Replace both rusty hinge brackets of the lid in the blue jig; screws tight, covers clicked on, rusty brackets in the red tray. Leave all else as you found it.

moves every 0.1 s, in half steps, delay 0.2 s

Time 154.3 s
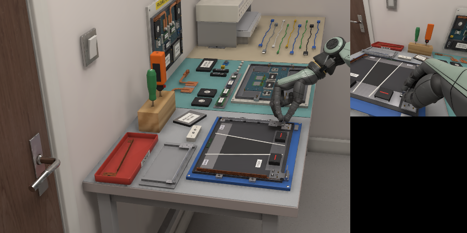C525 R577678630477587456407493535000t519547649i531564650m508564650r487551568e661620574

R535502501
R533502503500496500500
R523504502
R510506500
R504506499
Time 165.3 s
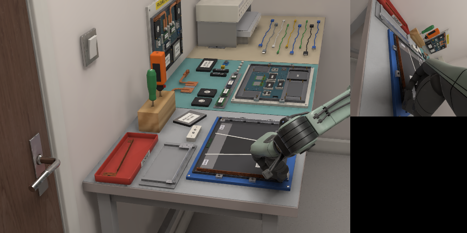C525 R556687557527591532445487583000t522545629i525565631m508552587r487549577e628615565

R500486502r500501497
R501486516t500503499m500500498
R501488534
R505492558
R508498576
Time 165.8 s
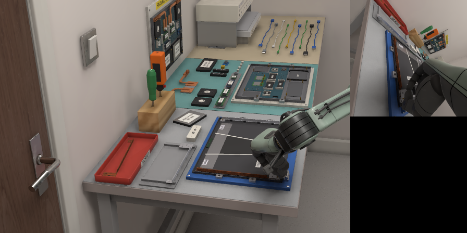C525 R557684559526591532445487583000t522545629i525565631m508552582r487550573e631617568

R511500593
R510500604
R509500606
R509500606
R511500608i500497498
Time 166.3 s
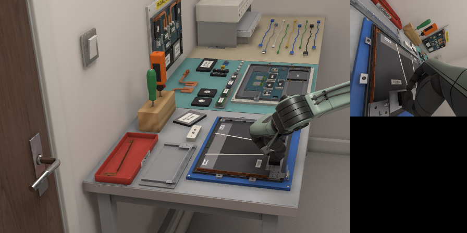C525 R559683583527591531445488583000t522545629i525565631m508552582r487550572e641620579

R511500608m500500499
R510500604r500500499
R507500598t501504498m500501498
R507500582
R504500566
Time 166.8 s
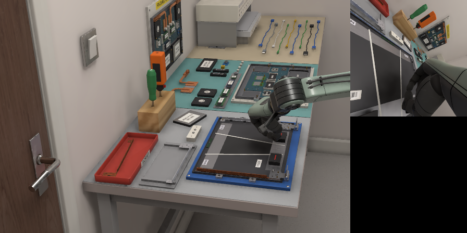C525 R562683612527591531446488583000t522545629i525565631m508553581r487550572e651621585

R503500546
R502500528
Rt500503498
R500500502m500499501
Rr500500501
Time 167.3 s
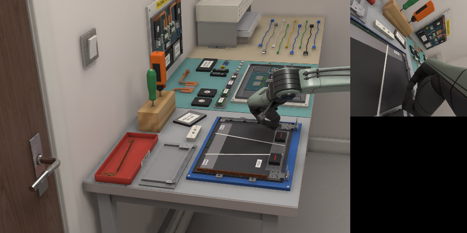C525 R563683626527591531446488583000t523545629i525565631m508553580r487550572e653621585

Rm500499502
R500500500500502500500m500500501
R502500502500506500500
R507500505500512500500
R516500510500522500500
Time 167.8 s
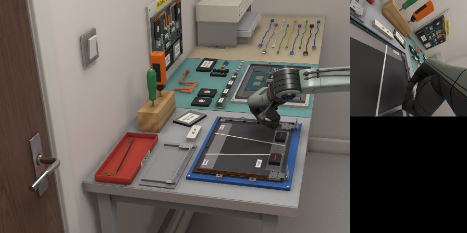C525 R563683626527591531446487583000t522545629i525565631m508552582r487550572e652621585

R520500513500530500500
R523498515500534500500
R523498517500534500500
R523500517500534500500
R523500515500534498500
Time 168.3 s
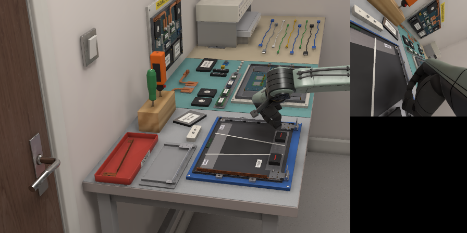C525 R568683629533591524469487594000t522545629i525565631m508553582r487550572e647621585

R525498514500534498500
R525498514500534500500
R525498516500534500500
R523500515500532498500
R516502512500526498500
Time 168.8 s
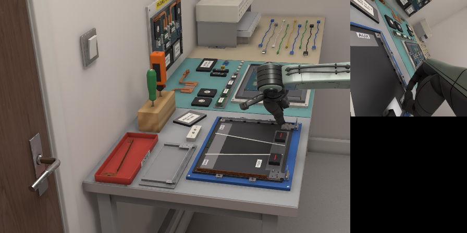C525 R575683632539592511500488599000t522545629i525565631m508553582r487550572e641620587

R511504508502520500500t500504498
R507508505502510500500
R504510501m500500499
R502508500
Rt501503499
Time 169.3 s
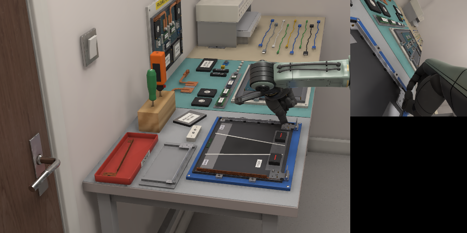C525 R579684634541591505518487597000t522545629i525565631m508553582r487550572e637620588

Rm500500501
hold
R500498500t500503498i500498499
R500490500
R496484499
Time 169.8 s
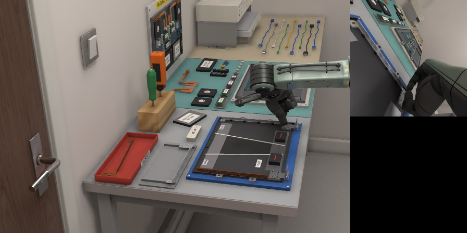C525 R579685634541591505518487597000t522545629i525565631m508552582r487550572e637620588

R483486495500488500500
R468492491500474500500
R460498488500468500500
R457502487500466500500
R457504487500464500500
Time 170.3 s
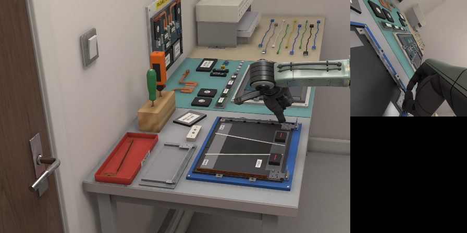C525 R574682633540591510506487599000t522545629i525565631m508553582r487550572e638620587

R458504488500464500500
R456502489498466500500
R458502488498466502500
R458502488500466502500i501497499
R460504488500466502500t501504498i501497498m500500499
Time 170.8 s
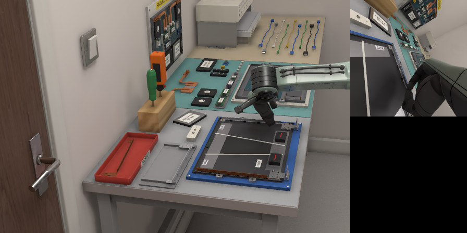C525 R562683631535591522473488596000t522545629i525565631m508553582r487550572e639620586

R462504490500468502500r500500499
R468506491500472500500
R481510493500482500500m500500499
R491512497498492502500t500503499
R498508500i500497499
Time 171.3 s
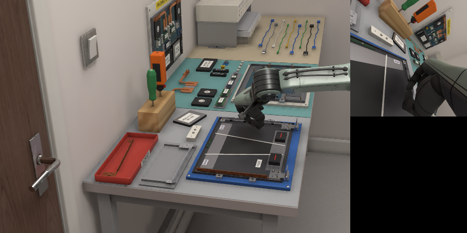C525 R551684628528591531447487584000t522546628i525565631m508553581r487550572e640620585

Rt500502499m500500501r500500501
R500500500
hold
hold
hold
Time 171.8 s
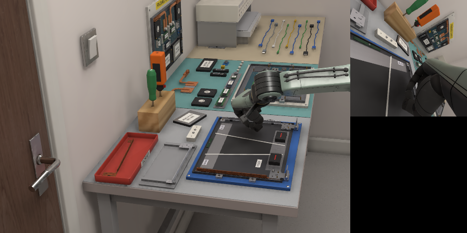C525 R551686628526591531446487583000t522545629i525565631m508552581r487550572e640620585

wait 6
R502492500500502500500
R509486503500506502500
R523488506499518506500
R538496510500528510500
R544498511500534510500
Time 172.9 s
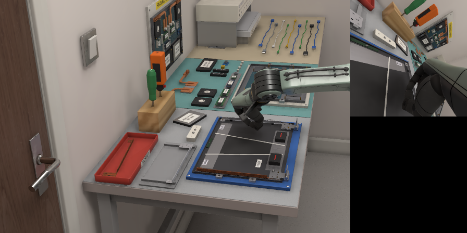C525 R552684628526592530449487585000t522545629i525565631m508552581r487550572e641620585

R546498511498536511500
R545498513498534512500
R545500513500534512500
R546498511500536510500
R546498511498536511500
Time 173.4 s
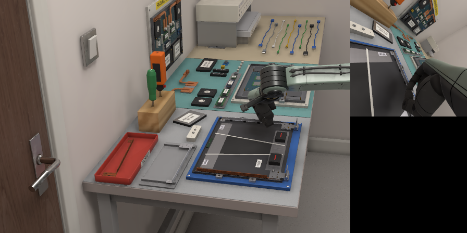C525 R564683631523595520480484597000t522545629i525565631m508552581r487550572e646621586

R544498511498534511500
R544498511500534510500
R538502510499530508500
R528504508499522506500
R515508504498512502500
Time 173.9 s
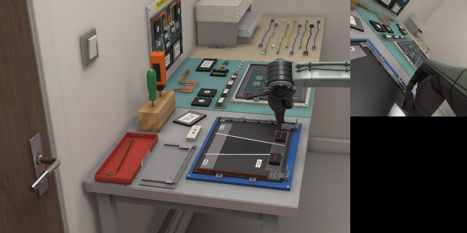C525 R576683634518598512514485598000t522545629i525565631m508552581r487550572e651621586

R506512501500504500500
R500508500
hold
hold
hold
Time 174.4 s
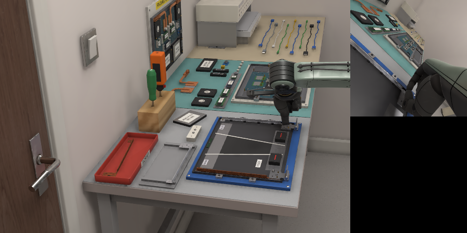C525 R579685634517598510522486597000t522545629i525565631m508552581r487550572e651621586

R500504500
R500506500
hold
hold
hold
R502502498
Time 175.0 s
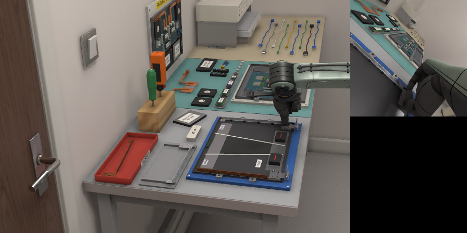C525 R579686634517598510522486597000t522545629i525565631m508552581r487550572e651621586

hold
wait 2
R500502500
R500504500
R500506500
hold
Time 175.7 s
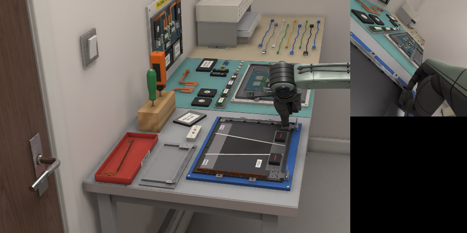C525 R579686634517598510522486597000t522545629i525565631m508552581r487550572e651621586

R500502500
hold
hold
Rt501502500i501497498m500500501
hold
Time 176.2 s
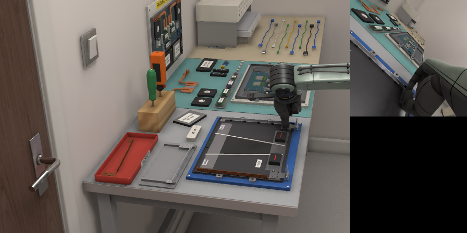C525 R579687634517598510522486597000t522546629i525565631m508552582r487550572e651621586

hold
R498502500
R498504500t500501499
Rt500501500i500499500
Rt500499500i500501500
hold
Ri500502500
Rt500498500
Rt500496500i499504500
Rt500494500i499506500m500500502r500499502
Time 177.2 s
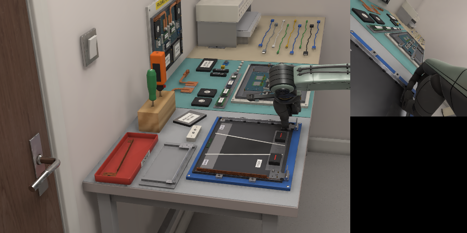C525 R579688634517598510522486597000t522544629i525567631m508553582r487550572e651621586

Rt500497500m500500505r500499504
Rm500500506r500499505
Ri500501499r500500505
hold
Rm499500501
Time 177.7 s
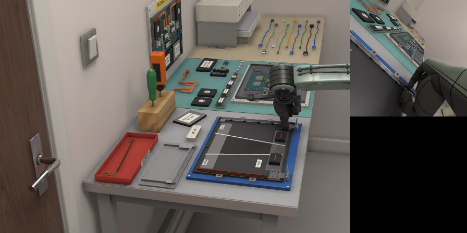C525 R579688634517598510522486597003t522540629i524573631m508552588r487548578e651621586

hold
Rm500500501
Rm500500501
hold
R500498500
R500490500
R499484496
R495484479500496498500
R489488457499490496500
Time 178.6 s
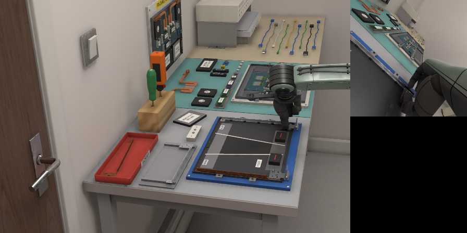C525 R579686634517598510522486597003t522540629i524573630m508552590r487549579e651621586

R482492436501486494500
R475496421501482492500
R472498411498480490500
R471498405498480488500
R471498403498478488500
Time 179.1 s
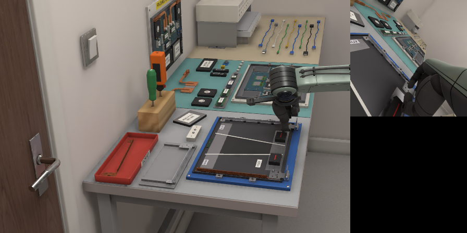C525 R574684619520597514509484598003t522540629i524573630m508552590r487549579e649621585

R470498401498478490500
R472500401498480490500
R470498401498480488500
R471498403498478488500
R471498403498478490500
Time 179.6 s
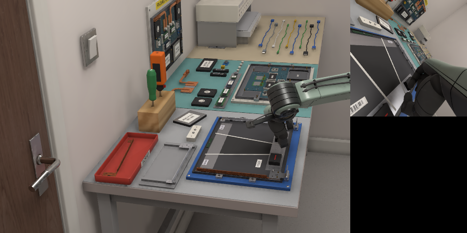C525 R567683592527594519488484598003t522540629i524573630m508552590r487549579e638620579

R471498407496480490500
R474498415496482490500
R481500430499486492500
R483502446499488494500
R489508469
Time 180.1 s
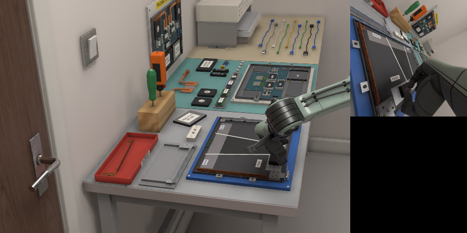C525 R560682568531592525468486594003t522540629i524573630m508552590r487549579e627616568

R496514488498498498500
R500510498
hold
hold
R500508500
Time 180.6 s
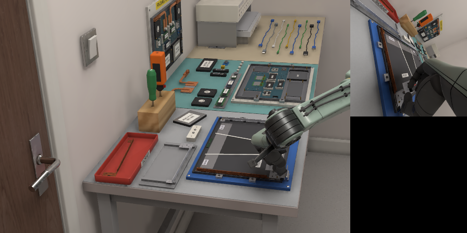C525 R558684562533591526464487592003t522540629i524573630m508552590r487549579e625614565

R500514500
R500514500
R500510500
R500506500
hold
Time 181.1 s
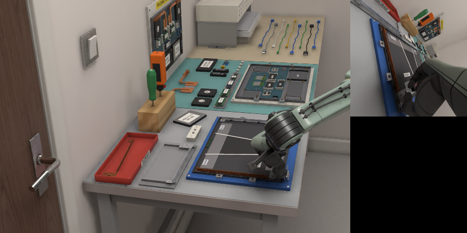C525 R558687562533591525464487592003t522540629i524573630m508552590r487549579e624614565

hold
Rt501501500i500499500
Rt501504500i500495500
hold
Rt500504500i500495500
Rt500503500i500495500
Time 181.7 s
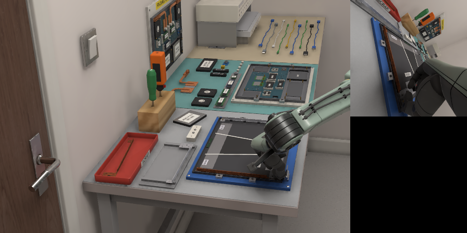C525 R558687562532591525464487592000t522544629i524570631m508552590r487549579e624614565

Rt500503500i500495500
Rt501500500i501495500
Ri500499499m500500499
Rt501502498i501499498m500500496r500500497
Rt500504498i500497498
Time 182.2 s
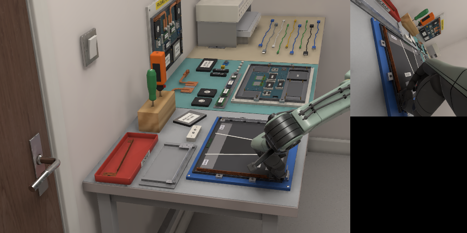C525 R558687562532591525464487592000t522545629i525565631m508552589r487549579e624614565

Rt500503499i500498500m500500496r500500496
R500496500m500500496r500500497
R500492500i500498499r500501497
R500490500
R500488502
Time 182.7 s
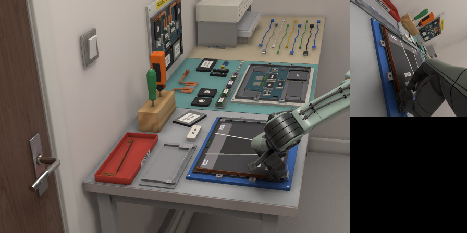C525 R558687562532591525464487592000t522546629i525565631m508552583r487549574e624614565

R502486512500498500500
R502486526
R504492548500496500500
R505498568500494500500
R508500586500492500500
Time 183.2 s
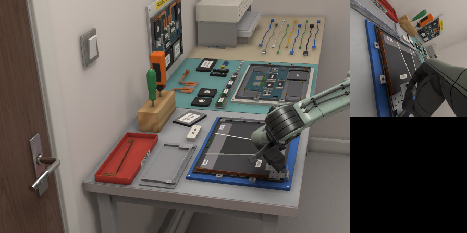C525 R558683568532591526462487592000t522546629i525566631m508552582r487550573e628616569

R509500596500490500500
R508500600502490502500
R508500602502490502500
R508500602502490502500t500503499i500497499m500500499r500500499
R508500602502490502500i501497498
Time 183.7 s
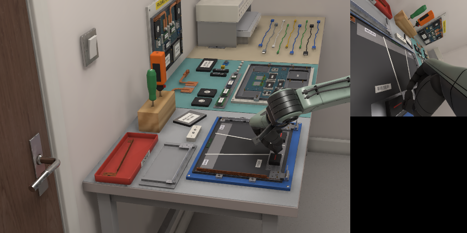C525 R560683594530591528455488588000t522546629i525566631m508552582r487550573e641620580

R507500598502490502500m500501498
R508500592502490502500r500500499
R506500578502492500500
R503500560502494500500
R502500540502496502500
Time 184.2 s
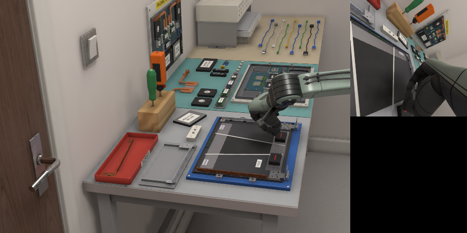C525 R562683619528591530448488584000t522546629i525565631m508553580r487550572e651621585

R502500524
R500500512i500498499
R498500502500498500500
R500500500m500499501r500500501
hold
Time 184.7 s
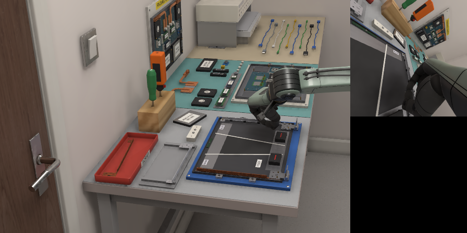C525 R563683626527591531446488583000t522546629i525565631m508553580r487550572e653621585

hold
R506500501
R517498503
R530498509
R543498513
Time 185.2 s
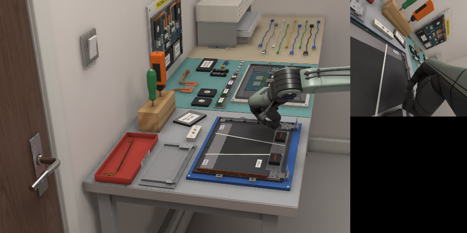C525 R564683626527591531445488583000t522546629i525565631m508552581r487550573e655621585

R549498515500500498500
R547498513
R536502510
R523506506
R511510504
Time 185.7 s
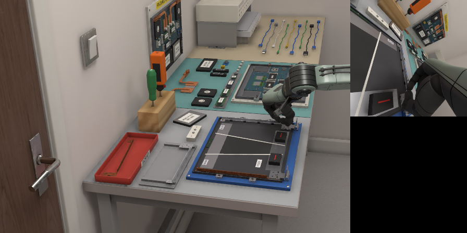C525 R576683630527591531445488583000t522546629i525565631m508552581r487550573e666621585

R504510501
R500506500
hold
R500500500
hold
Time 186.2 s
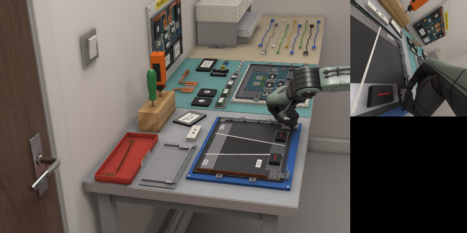C525 R578685630527591531445488583000t522546629i525565631m508552581r487550573e667620585

hold
R498502500
R498506500
hold
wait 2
R502502500
